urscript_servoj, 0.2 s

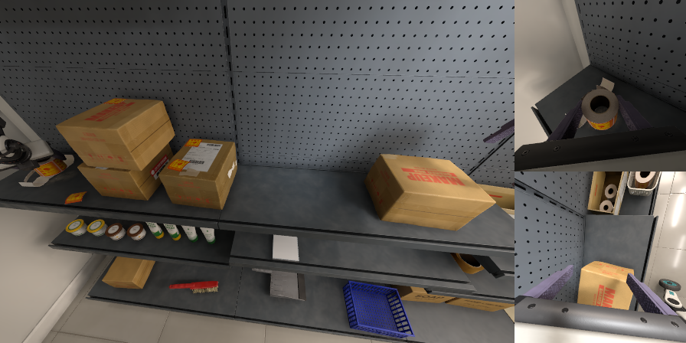R joints 105 63 -85 49 -91 91 80, 552 -599 1106, 31 2 -95, -95 8 -31, 128. L joints 71 59 -65 25 -117 36 18, 593 828 978, 54 56 -63, 71 -70 0, 77. Torso joints 394. Base. Head 5 41. Camera 154 7 1370, 75 6 -66, 8 -100 0
servoj([1.8283, 1.1080, -1.4757, 0.8526, -1.5938, 1.5874, 1.3949]) # right
rq_move(0) # right
servoj([1.2474, 1.0269, -1.1309, 0.4447, -2.0375, 0.6235, 0.3222]) # left
rq_move(102) # left
set_torso([0.394])
set_base([0.000, 0.000, 0.0000])
set_head([0.0804, 0.7191])

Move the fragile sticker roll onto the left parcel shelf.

servoj([1.8276, 1.1078, -1.4759, 0.8513, -1.5938, 1.5867, 1.3939]) # right
servoj([1.1541, 1.0913, -1.1486, 0.5816, -2.0641, 0.6079, 0.4554]) # left
rq_move(110) # left
set_head([0.0793, 0.7178])
